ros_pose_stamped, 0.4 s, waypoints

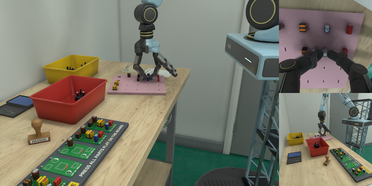R 495 -181 41, -5 0 -100, -100 2 5, 8, tips 0 -18 176, 30 122 159, 0 14 179, -30 123 159. Camera 507 962 431, 2 -92 -39, -100 -2 0
pose: {position: {x: 0.4948, y: -0.1813, z: 0.0413}, orientation: {x: 0.701, y: -0.713, z: -0.016, w: 0.019}}
gripper: {position: 0.0082}
thumb: {thumb_x: 0.0000, thumb_y: -0.0180, thumb_z: 0.1764}
index: {index_x: 0.0303, index_y: 0.1223, index_z: 0.1592}
middle: {middle_x: 0.0000, middle_y: 0.0135, middle_z: 0.1785}
ring: {ring_x: -0.0303, ring_y: 0.1227, ring_z: 0.1589}

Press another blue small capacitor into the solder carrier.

pose: {position: {x: 0.4941, y: -0.1813, z: 0.0589}, orientation: {x: 0.701, y: -0.713, z: -0.016, w: 0.019}}
gripper: {position: 0.0000}
thumb: {thumb_x: 0.0000, thumb_y: -0.0110, thumb_z: 0.1738}
index: {index_x: 0.0303, index_y: 0.1107, index_z: 0.1680}
middle: {middle_x: 0.0000, middle_y: 0.0037, middle_z: 0.1747}
ring: {ring_x: -0.0303, ring_y: 0.1123, ring_z: 0.1671}
